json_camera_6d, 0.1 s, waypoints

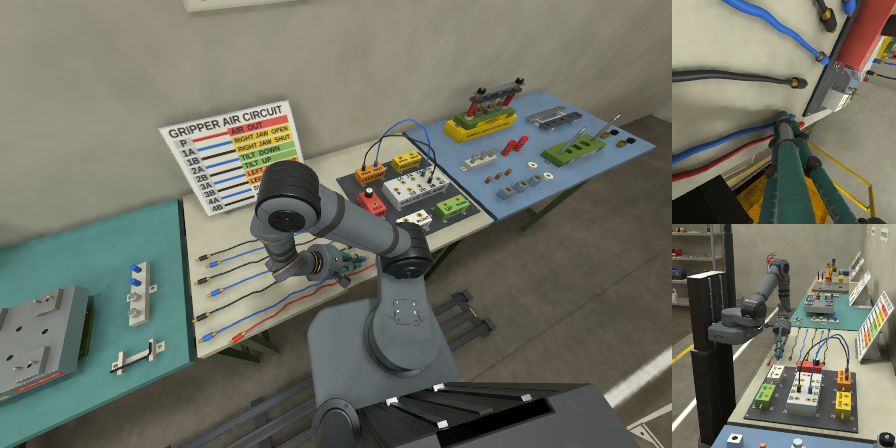R 72 124 755, 65 10 75, -11 -97 23, 12. Base. Head -13 55. Camera 709, 0 -57 -82
{"arm": {"position": [0.072, 0.124, 0.755], "rotation": [-0.750, 0.233, 0.619, -0.111, -0.967, 0.229], "gripper": 0.012}, "base": [0.000, 0.000, 0.000], "head": [-0.221, 0.961]}

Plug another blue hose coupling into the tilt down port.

{"arm": {"position": [0.082, 0.105, 0.744], "rotation": [-0.752, 0.235, 0.616, -0.114, -0.967, 0.230], "gripper": 0.000}, "base": [0.000, 0.000, 0.000], "head": [-0.218, 0.961]}
